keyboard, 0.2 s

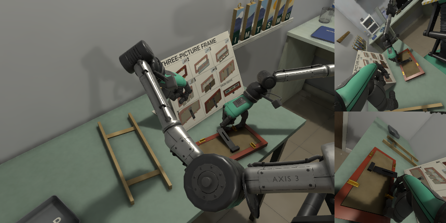R 248 730 761, -1 100 -1, -95 -1 -31, 11, tips 18 28 106, 18 65 107, 6 44 72, -9 41 63, -21 38 57. L 21 510 622, 0 100 1, -77 0 -63, 22, tips 16 -21 106, 17 -72 108, 7 -43 74, -10 -40 66, -22 -39 59. Base. Camera 743, 0 64 76, 100 0 0

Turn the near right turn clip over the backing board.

R> x5 thumb 0 4 -1 index 1 -5 -2 little 0 0 1
